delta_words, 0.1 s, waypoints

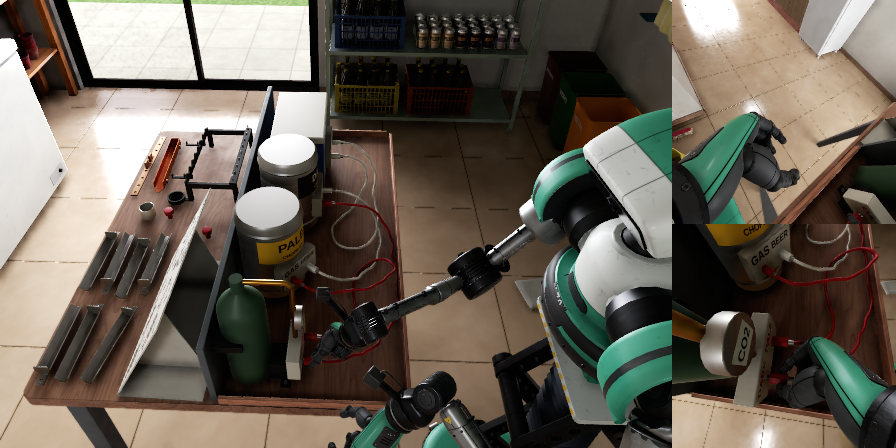R -46 990 637, -62 73 -28, 19 48 86, 3, tips 10 35 124, 15 61 126, 6 45 62, -10 43 56, -22 42 51. L 9 916 439, -51 68 53, 37 -38 85, 28, tips 15 -17 125, 15 -76 126, 7 -44 74, -10 -40 66, -21 -39 60. Base. Camera 1080, 0 68 73, 100 0 0

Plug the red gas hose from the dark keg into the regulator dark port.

R left 10 up 1 near 4 tipleft 1 close 3t507529488i506468485m500500500r500500500l501499501 L left 2 down 1 tipaway 0 close 1t500500500i500500500m500500500l500500500 B500499500
